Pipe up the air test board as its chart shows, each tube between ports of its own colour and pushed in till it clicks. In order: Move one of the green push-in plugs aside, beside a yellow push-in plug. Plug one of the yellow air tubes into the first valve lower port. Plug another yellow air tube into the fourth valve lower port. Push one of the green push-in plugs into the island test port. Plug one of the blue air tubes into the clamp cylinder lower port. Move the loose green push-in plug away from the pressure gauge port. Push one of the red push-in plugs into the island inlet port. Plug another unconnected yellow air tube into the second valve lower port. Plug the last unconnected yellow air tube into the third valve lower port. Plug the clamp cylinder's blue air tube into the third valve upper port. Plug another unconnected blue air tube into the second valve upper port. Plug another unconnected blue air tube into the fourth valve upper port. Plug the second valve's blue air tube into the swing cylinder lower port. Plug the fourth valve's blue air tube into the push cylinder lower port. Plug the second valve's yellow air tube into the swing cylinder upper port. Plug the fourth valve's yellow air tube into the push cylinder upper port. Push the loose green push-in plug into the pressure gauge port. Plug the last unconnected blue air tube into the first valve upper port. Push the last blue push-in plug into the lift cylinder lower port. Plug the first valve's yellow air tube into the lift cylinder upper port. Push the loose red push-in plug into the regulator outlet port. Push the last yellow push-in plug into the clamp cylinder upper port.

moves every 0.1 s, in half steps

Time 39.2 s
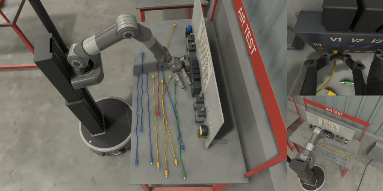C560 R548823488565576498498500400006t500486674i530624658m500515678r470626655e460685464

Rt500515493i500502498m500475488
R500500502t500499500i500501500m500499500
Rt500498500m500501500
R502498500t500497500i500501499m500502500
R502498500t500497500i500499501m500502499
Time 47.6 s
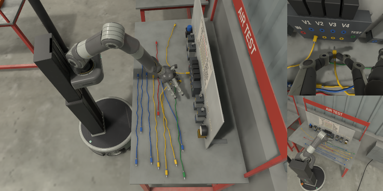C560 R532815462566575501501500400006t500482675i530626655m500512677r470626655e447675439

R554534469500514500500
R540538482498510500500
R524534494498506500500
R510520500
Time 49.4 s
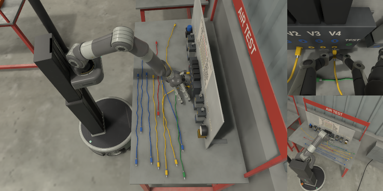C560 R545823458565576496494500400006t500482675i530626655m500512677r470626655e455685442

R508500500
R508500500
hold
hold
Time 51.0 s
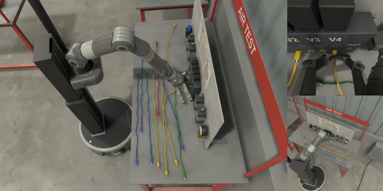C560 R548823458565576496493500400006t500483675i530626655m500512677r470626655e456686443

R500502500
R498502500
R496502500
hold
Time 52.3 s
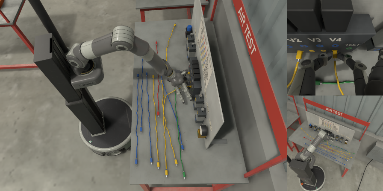C560 R547821458565576496493501400015t500478675i530626655m500516677r470626655e455684442

R476442500512504502500t500500501i500499501m500504500r500499501
R468432504518506504500m500504501
R460438506526510508500t500499501i500499501r500499501
R458454507532512510500t500499500r500499501
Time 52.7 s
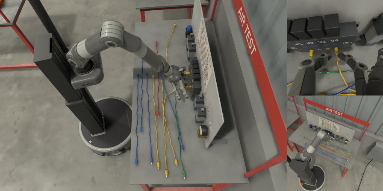C560 R540808459563578503487514402019t500478676i530625656m500520678r470626656e444672439

R460474510534512510500
R464492510534514510500
R468504510534514512500
R470508512532512512500
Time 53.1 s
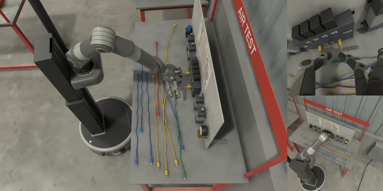C560 R531805461557580516474536410020t500477676i530625656m500520678r470625657e436671427

R474508512532514512500
R480510510532514514500
R488512510530514518500
R494512510528514520500
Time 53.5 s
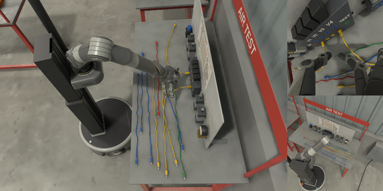C560 R527807464551581529460552425020t500477676i530625656m500520678r470625657e434675419

R496514512526514520500
R500512510524514522500
R502512510522516524500
R502514512520516526500
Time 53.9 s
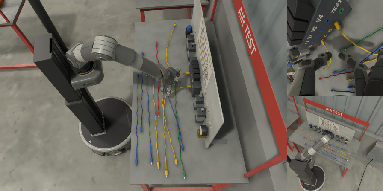C560 R526810467541582539442557441020t500477676i530625656m500520678r470625657e438676422

R502514510518516526500
R502512510518516526500
R502512510516516528500
R502512512512518530500
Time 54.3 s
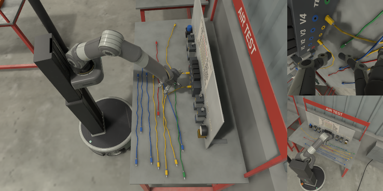C560 R526812469531583546426551456020t500477676i530625656m500520678r470625657e445678431

R502508514510518530500
R502506514508518530500e526512538
R502504512506518530500e526512538
R504504512504518530500e526514540
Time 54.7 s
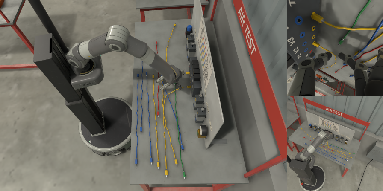C560 R526814472516586549409532473020t500477676i530625656m500520678r470625657e451680440

R504506514502518530500e526518538
R502508514502518530500
R502510510502516528500
R502516508502514524500
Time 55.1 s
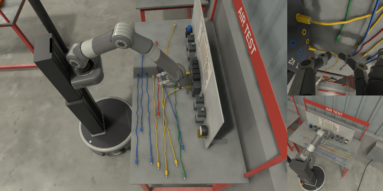C560 R527816475503587550401510487020t500477676i530625656m500520678r470625657e457685447

R502520506500512518500
R500522504500508512500
R500512502500504506500
hold
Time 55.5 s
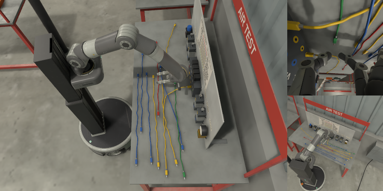C560 R527820476497587550400500494020t500477676i530625656m500520678r470625657e460689450

hold
R500500500
R500502500
R500512494506502500500
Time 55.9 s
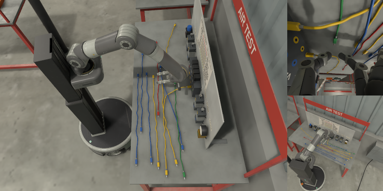C560 R527820476497587550400500494020t500477676i530625656m500520678r470625657e460689450

R500524486512504500500
R500536482514504500500
R500544484514504500500
R500546488514506500500
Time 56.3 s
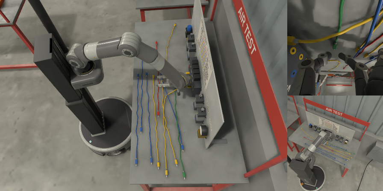C560 R527827473498582558400500497020t500477676i530625656m500520678r470625657e463698442

R500540492512506500500
R498530496508504500500
R498522498
hold
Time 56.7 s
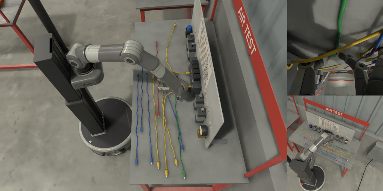C560 R527834472499578563400499500020t500477676i530626656m500520678r470625657e465705438

R498506500
Ri500498502
hold
Rt500503501m500495500
Rt500504501
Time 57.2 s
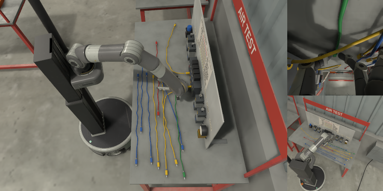C560 R527834472499578563400499500017t500478676i530626656m500518678r470625657e465705438

Rt500504500i500499501m500495500
Rt500506500m500494500
Rt500506500m500494500
Rt500502499i500498502m500498499
